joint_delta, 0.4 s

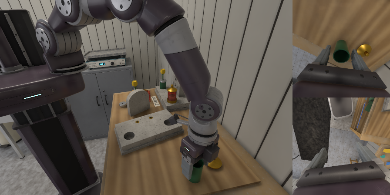R joints -24 3 13 120 0 44 24, 345 -56 348, 0 0 -100, 0 100 0, 94. L joints 31 61 18 70 0 30 -30, 470 441 68, 0 -1 -100, -3 100 -1, 66. Torso joints 837. Base. Camera 635 205 460, -78 41 -48, 50 87 -7

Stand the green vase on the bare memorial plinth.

R500500500500500500500500 L501502499498501503499472 B500500500
